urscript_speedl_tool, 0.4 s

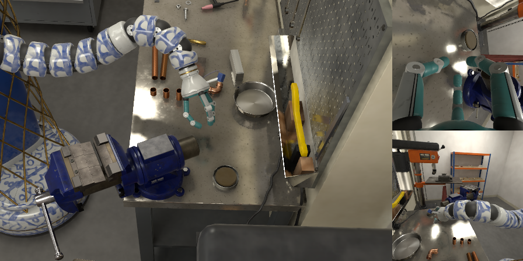R 96 1196 907, 37 63 -68, -62 -38 -69, 36, tips 0 -26 147, 23 13 147, -23 13 147. Camera 1286, 4 81 59, 100 -5 0

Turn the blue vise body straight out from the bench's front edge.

speedl(in_tool([-0.057, 0.148, -0.008, 0.04, -0.01, 0.00]), a=5)
rq_move(224)
set_thumb([0.000, 0.020, 0.001])
set_index([-0.014, -0.010, -0.001])
set_middle([0.013, -0.008, -0.001])
